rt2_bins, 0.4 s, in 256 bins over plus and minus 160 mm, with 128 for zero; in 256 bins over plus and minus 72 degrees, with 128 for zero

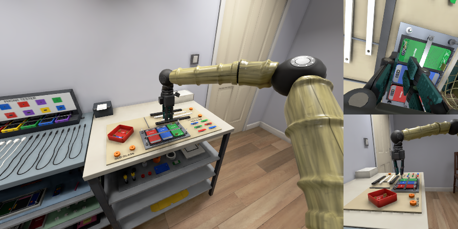R 792 -14 88, 0 0 -100, -95 -32 0, 21. Camera 141 -5 475, 87 -4 -50, -5 -100 0

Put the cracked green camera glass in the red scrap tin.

0 132 114 117 128 128 132 208
